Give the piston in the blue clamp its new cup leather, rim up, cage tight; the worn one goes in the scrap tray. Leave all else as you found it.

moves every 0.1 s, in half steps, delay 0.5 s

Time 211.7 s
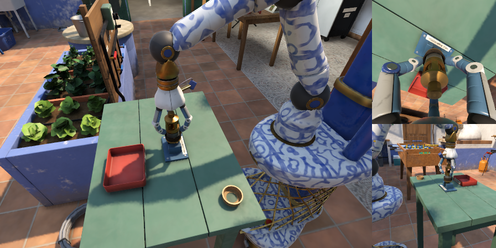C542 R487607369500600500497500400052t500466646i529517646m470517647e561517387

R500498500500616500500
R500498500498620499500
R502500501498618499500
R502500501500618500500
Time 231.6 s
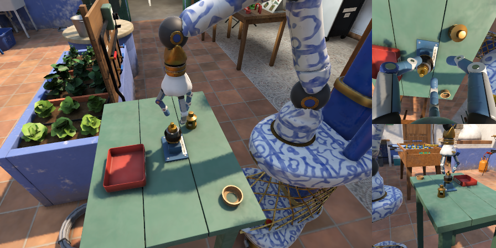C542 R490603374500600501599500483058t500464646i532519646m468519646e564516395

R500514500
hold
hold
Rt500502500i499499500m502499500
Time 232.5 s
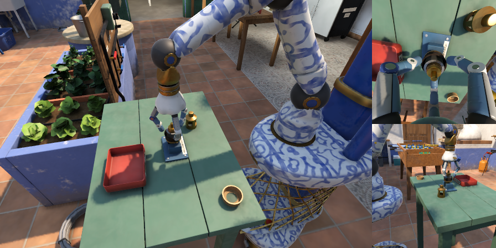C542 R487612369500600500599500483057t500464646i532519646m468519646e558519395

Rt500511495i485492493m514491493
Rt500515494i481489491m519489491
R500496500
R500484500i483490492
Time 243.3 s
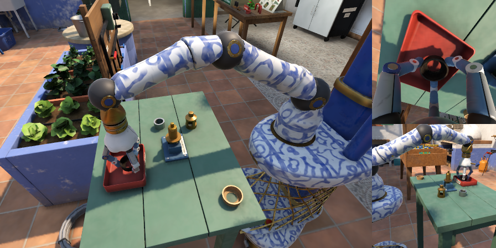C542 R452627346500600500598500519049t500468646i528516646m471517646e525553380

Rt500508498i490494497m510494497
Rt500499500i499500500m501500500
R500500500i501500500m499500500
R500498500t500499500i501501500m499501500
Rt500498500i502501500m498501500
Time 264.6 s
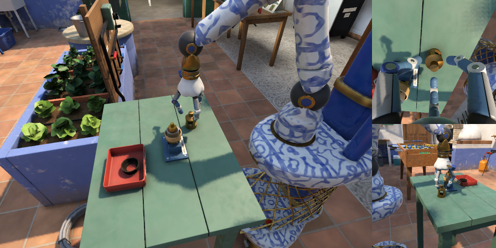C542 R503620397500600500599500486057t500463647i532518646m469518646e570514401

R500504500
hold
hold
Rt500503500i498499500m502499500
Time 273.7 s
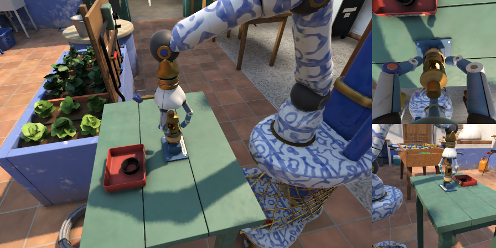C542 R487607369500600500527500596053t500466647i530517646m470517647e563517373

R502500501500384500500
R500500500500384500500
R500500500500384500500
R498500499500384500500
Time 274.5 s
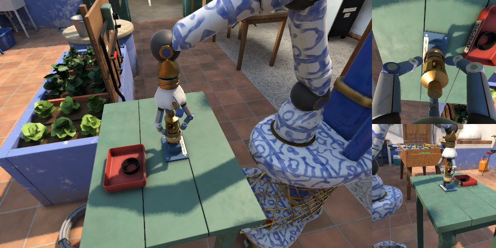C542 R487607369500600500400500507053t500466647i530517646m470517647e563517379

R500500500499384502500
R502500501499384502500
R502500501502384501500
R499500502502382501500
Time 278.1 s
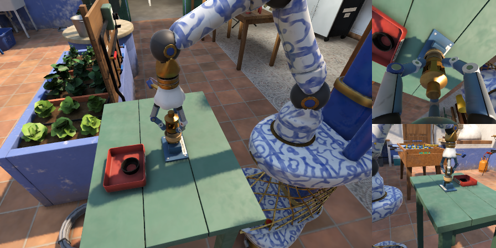C542 R487607369500600500598500518038t500473646i523513646m477515646e559519397

R500498500498606499500
R500498500498606499500
R500498500500606500500i473486485m527481484
R500498500501606498500
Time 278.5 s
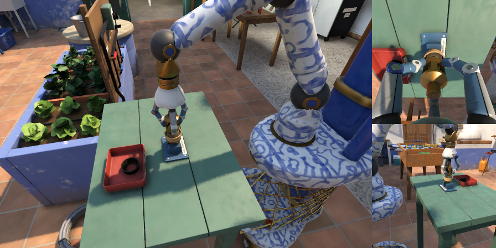C542 R487607369500600500586500449038t500473646i523513646m476515646e560518393

R500498500498606499500
R500500500498606499500
R500500500500606500500
R500498500500606500500
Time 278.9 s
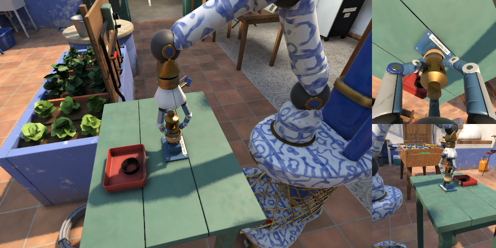C542 R487607369500600500524500403038t500473646i523513646m476515646e561517389

R500498500498606499500
R499498502498606499500
R499498502500606500500
R502498501500606500500i473484484m528481483e501498496
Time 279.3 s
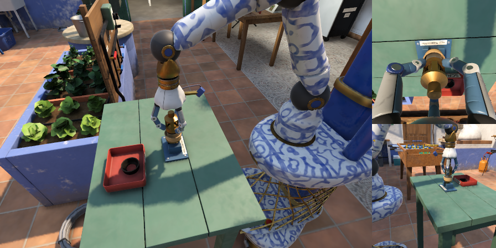C542 R487607369500600500447500415038t500473646i523514646m476514646e562517386

R502498501498606499500
R500498503498606499500
R502498501500606500500
R502498501500606500500
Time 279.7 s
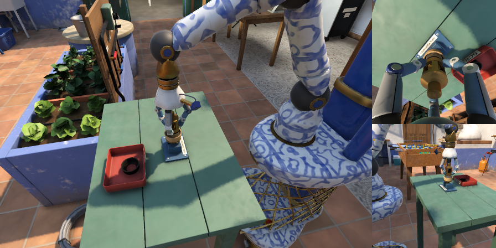C542 R487607369500600500402500478038t500473646i523514646m476514646e562517383

R502498501500606500500
R502498501500606500500
R502498501500606500500
R502498501500606500500
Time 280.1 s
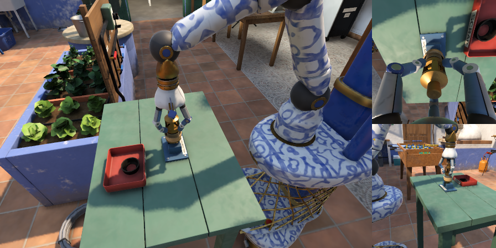C542 R487607369500600500411501546038t500473646i523514646m476514646e562517382

R502498501500606500500
R503498500500606500500
R503498500500606500500
R503498500500604500500
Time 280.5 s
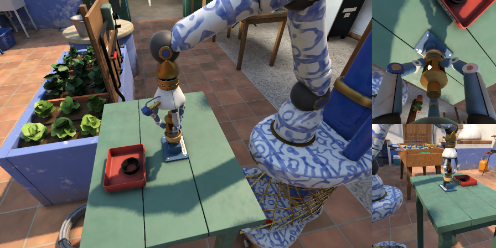C542 R487607369500600500480500598038t500473646i523514646m476513646e562517378

R503498500500604500500
R503498500500588500500
R503498500500564500500
R503500500501550498500e501506467
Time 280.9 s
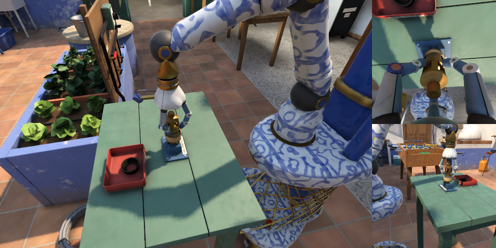C542 R487607369500600500548500588038t500473646i523514646m476513646e563517376

R503500500501534498500t500524489i473483484m529483483e502510453
R501498498500516500500
hold
hold
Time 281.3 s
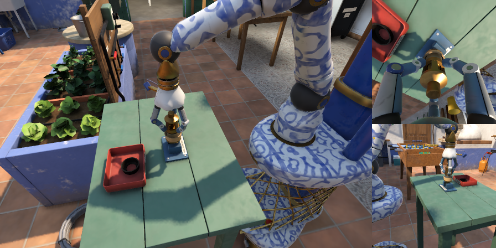C542 R487607369500600500596500527038t500473646i523514646m476513646e563517373

hold
hold
Rt500513495i486491493m516491493
R501496498t500501500i499500500m501500500
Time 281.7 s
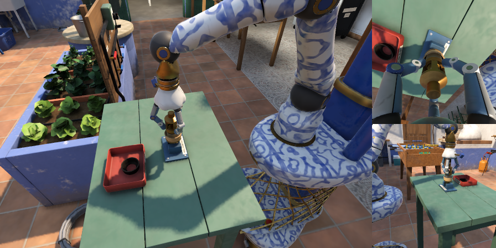C542 R487607369500600500600500506038t500473646i523513646m476513646e564518367

Rt500499500i501500500m499500500
R500500500500494500500t500499500i501501500m499501500
R500500500500466500500t500499500i501501500m499501500
R500500500500432500500t500498500i501501500m498501500
R502500501500406500500t500496500i503501500m497502500
R502500501500390500500t500497500
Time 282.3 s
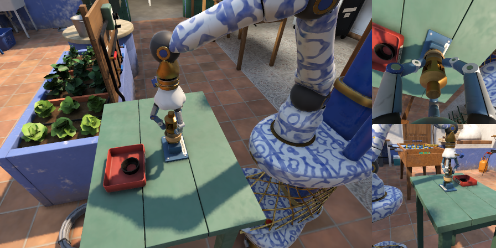C542 R487607369500600500600500507041t500471646i524514646m475513646e564518367

R500500500500384500500
R499500502500384500500i502501500m499501500
R499500502500384500500t500499500m499501500
R500498500499384502500i502501500m499501500
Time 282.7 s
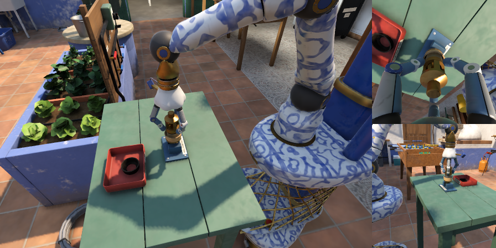C542 R487607369500600500591500541045t500469647i526515646m473514646e564518369

R500498500499384502500
R500500500500384500500
R500500500500382500500
R500500500500382500500
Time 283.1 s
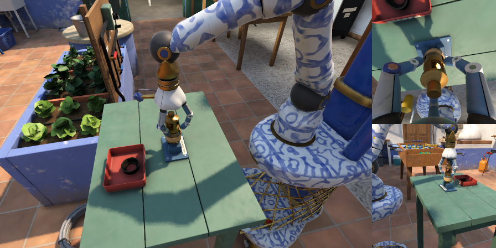C542 R487607369501600500528500596050t500467647i528516646m471516646e563517373

R502500501500382500500
R500500500500382500500
R500500500500382500500
R499500502500382500500
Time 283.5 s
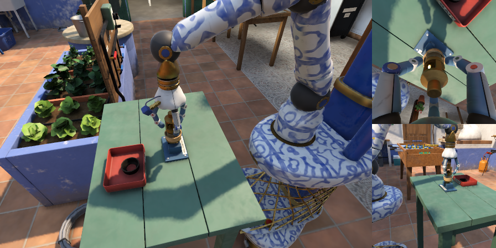C542 R487607369500600500445500583052t500466647i530517646m470517646e563517376

R499500502500384500500
R500500500500384500500
R501498498499384502500
R500500500499382502500
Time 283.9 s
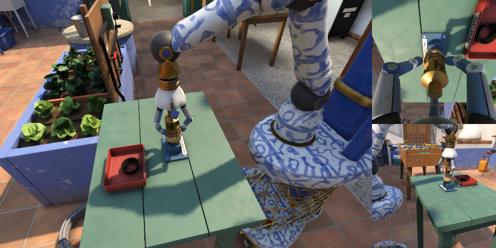C542 R487607369500600500402500521052t500466647i530517646m470517646e562517379

R500500500500382500500
R500500500502382501500
R500498500502382501500
R500498500500384500500
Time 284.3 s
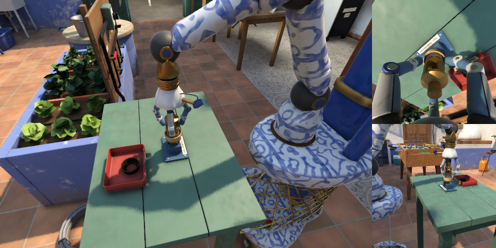C542 R487607369500600500429500430052t500466647i530517646m470517646e562517383

R500500500500382500500
R500500500500384500500
R500500500499384502500
R500500500499388502500
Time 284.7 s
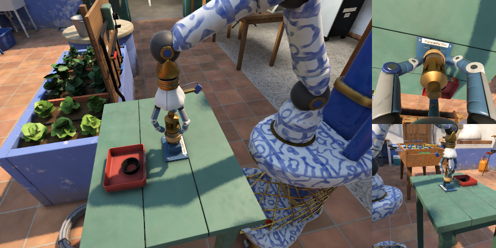C542 R487607369500600500510500400052t500466647i530517646m470517646e561517386

R502500501502412501500
R500500500502440501500
R500500500500452500500
R500500500500456500500
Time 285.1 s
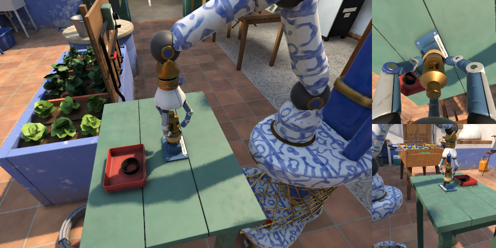C542 R487607369501600500583499444052t500466647i530517646m470517647e560517389

R502500501500458500500e495506529
R500498500499472502500e492508535
hold
hold
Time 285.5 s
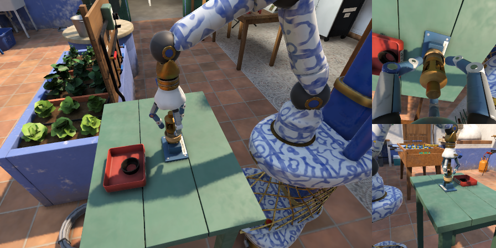C542 R487607369500600500600500497052t500466647i530517646m470517646e560518391

hold
Rt500502500i498499500m502499500
Rt500505500i496498500m504498500
Rm504498500
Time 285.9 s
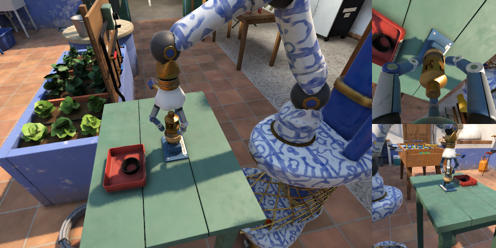C542 R487607369500600500597500525052t500466647i530517646m470517646e559519396

Rt500505500i496498500m504498500
Rt500505500i496498500m504498500
Ri496498500m504498500
Rt500504499i496498499m504498499
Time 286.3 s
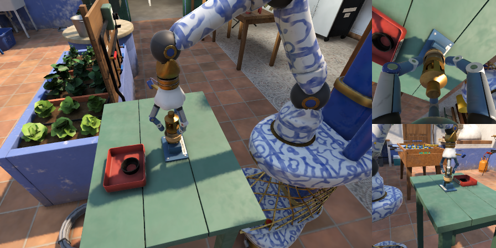C542 R487607369500600500597500526051t500467647i529517646m471516646e559519396

Rt500514494i484490492m517490492
R502500501500502500500t500523489i473484485m528484484
R502500501500526500500m527484485
R503498500501556498500t500521491i476486487m525485486
R501498498500582497500t500520491m524485487
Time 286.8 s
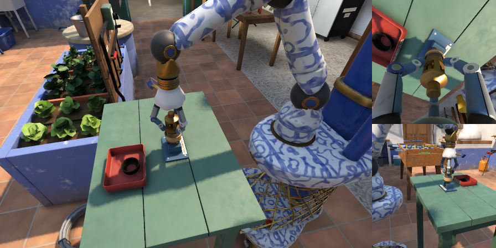C542 R487607369500600500597500526041t500472647i524514647m475514647e559519396

R500498500498598499500i477488488m523486487
R502498501500604500500t500519491
R502498501500606500500
R501498498498604499500
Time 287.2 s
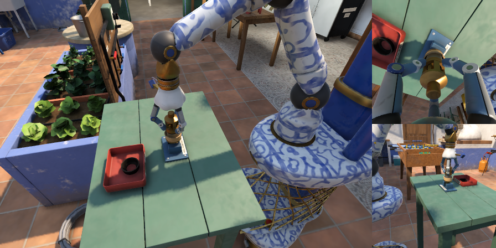C542 R487608369500600500600500506037t500473646i523513646m477514646e559519395

R501498498498606499500
R500498500500606497500t500521491i476487487m524485486
R500498500501606498500i475486486m525484485
R501498498500606500500
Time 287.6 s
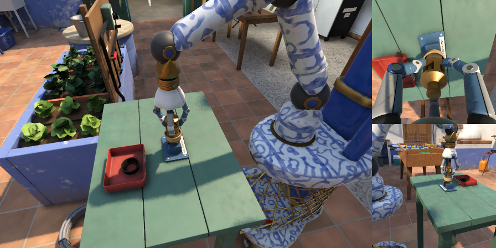C542 R487608369500600500577500436037t500474646i523513646m477514646e560518391

R503498500500604500500
R502498501498604499500
R500498500498606499500
R500498500500606500500
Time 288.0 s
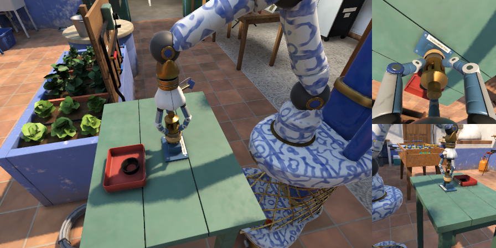C542 R487608369500600500507500400037t500474646i523513646m477514646e561517388

R502498501500604500500
R502498501500604500500
R502498501500604500500
R500498500500606500500
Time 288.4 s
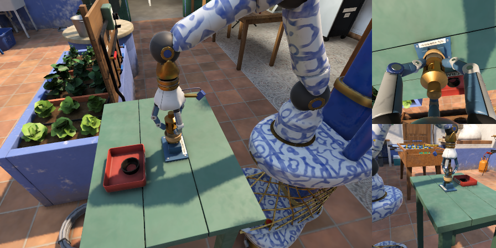C542 R487608369500600500434500425037t500474646i523513646m477514646e561517385

R502498501498606499500t500520491i475487487m524484486
R502498501498606499500
R502498501500604500500
R502498501500604500500
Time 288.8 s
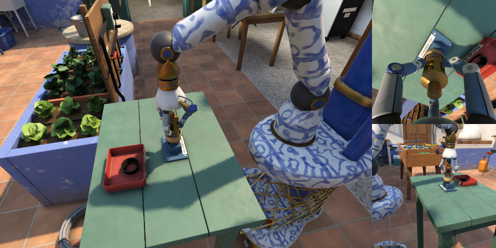C542 R487608369500600500400500493037t500474646i523513646m477514646e562517382

R502498501500606500500
R502498501500606500500
R502498501500606500500
R502498501500606500500
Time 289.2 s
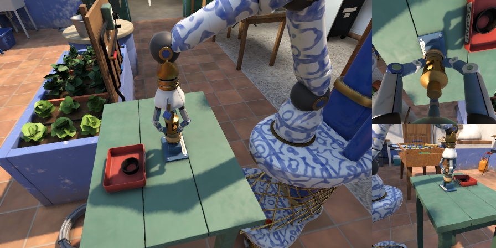C542 R487608369500600500419501558037t500474646i523513646m477514646e562517380

R502498501500606500500
R502498501498604499500
R502498501498604499500
R502498501501604498500
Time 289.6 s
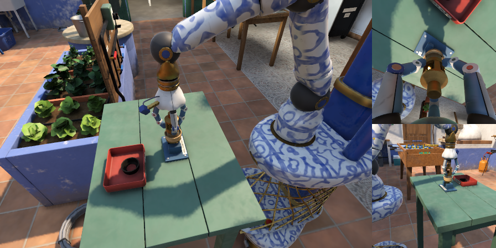C542 R487608369500600500494500600037t500474646i523513646m477514646e563517376

R503498500501602498500
R503498500500584500500
R502498501500562500500
R502500501500548500500e500504477
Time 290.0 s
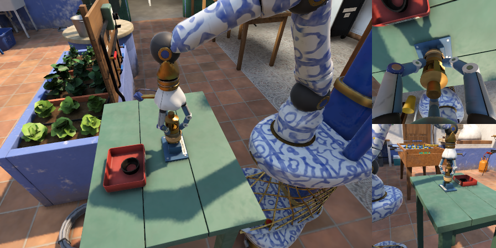C542 R487608369500600499567501574037t500474646i523513646m477513646e563517373

R502498501500528500500
R503498500500510500500e503504484
Re502502491
hold
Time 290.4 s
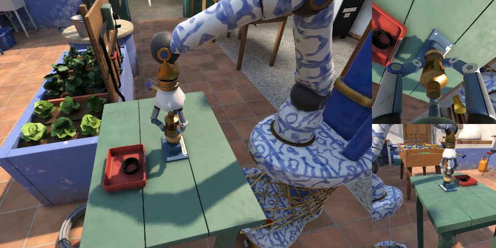C542 R487608369500600500598500520037t500473646i523513646m477513646e563518370

Rt500517493i480489490m520487490
Rt500507498i492496497m508495497
R502496501t500499500i501500500m500501500
Rt500499500i501501500m499501500
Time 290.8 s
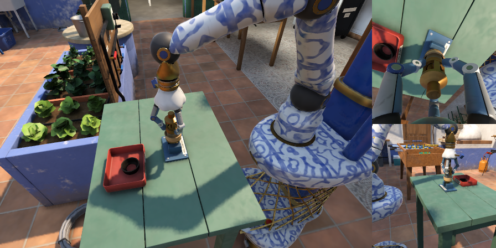C542 R487608369500600500600500507037t500473646i523513646m477513646e564518367

R500500500500496500500t500499500i501501500m499501500
R500500500500470500500t500499500i501501500m499501500
R500500500500436500500t500496500i504503500m496502500
R500500500500408500500t500495500i505503500m496503500
R500500500500392500500t500495499
R500500500500386500500t500498500
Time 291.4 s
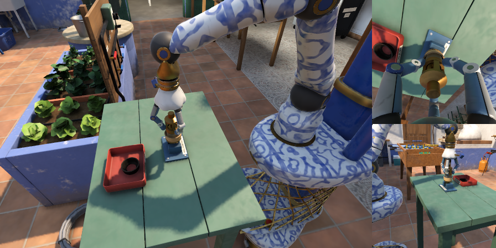C542 R487607369500600500600500508042t500471647i525514646m475514646e564518367

R500500500500384500500
R500498500500384500500
R500498500500382500500
R500500500499384502500
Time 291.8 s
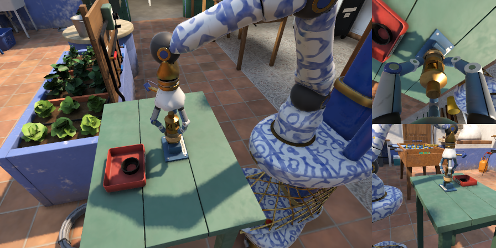C542 R487608369500600500582500557050t500466647i528517646m471516646e563518370

R502500501499384502500
R502500501500384500500
R500500500500382500500
R498500499500384500500
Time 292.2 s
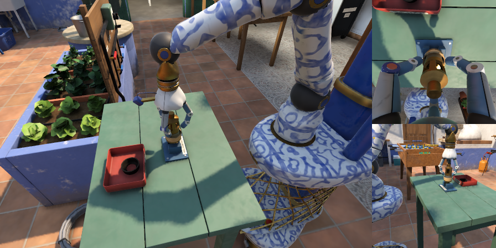C542 R487608369500600500509500600053t500465647i530517646m470517647e563517373

R499500502500384500500
R500500500500384500500
R500500500500384500500
R500498500500384500500
